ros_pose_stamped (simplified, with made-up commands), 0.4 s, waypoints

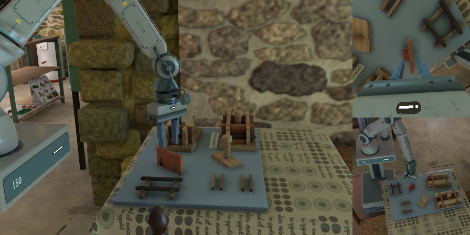R 429 324 833, 0 0 -100, -63 -77 0, 38. Camera 652 -784 1249, -17 94 -29, 99 17 -3
pose: {position: {x: 0.4286, y: 0.3243, z: 0.8329}, orientation: {x: 0.942, y: -0.335, z: 0.002, w: 0.001}}
gripper: {position: 0.0382}

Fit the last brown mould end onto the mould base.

pose: {position: {x: 0.4289, y: 0.3239, z: 0.7834}, orientation: {x: 0.941, y: -0.338, z: -0.003, w: -0.001}}
